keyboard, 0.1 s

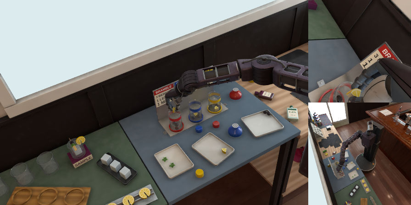R -38 847 946, 1 100 -1, -76 1 64, 12, tips 13 25 105, 20 47 106, 5 52 105, -8 35 52, -18 33 47. Base. Camera 966, -9 64 76, 99 14 0

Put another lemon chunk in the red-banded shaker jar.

> f1 x12
